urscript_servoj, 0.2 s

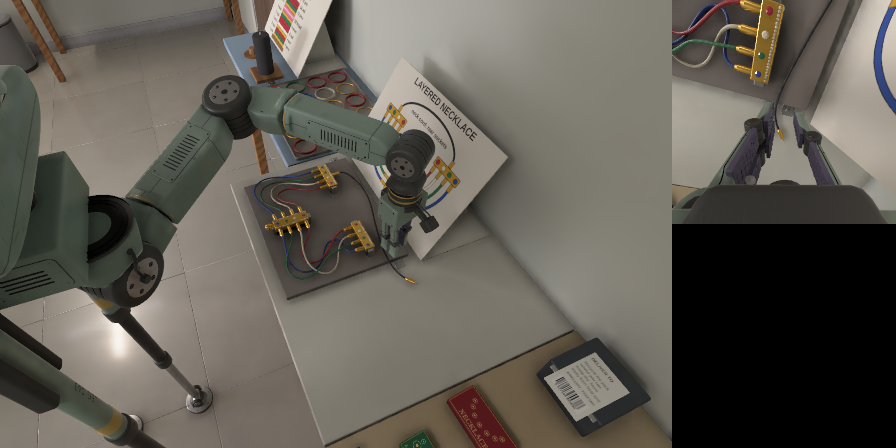R joints -47 106 90 97 74 89 23, 746 -25 877, 0 1 -100, 95 30 0, 25. Torso joints 609. Base. Camera 441 -496 1593, 21 61 -77, 94 -35 -2
servoj([-0.8155, 1.8463, 1.5696, 1.6918, 1.2977, 1.5458, 0.3962])
rq_move(203)
set_torso([0.609])
set_base([0.000, 0.000, 0.0000])

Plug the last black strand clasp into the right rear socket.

servoj([-0.7332, 1.8480, 1.6210, 1.6817, 1.2987, 1.4987, 0.0629])
set_base([0.000, 0.000, 0.0003])
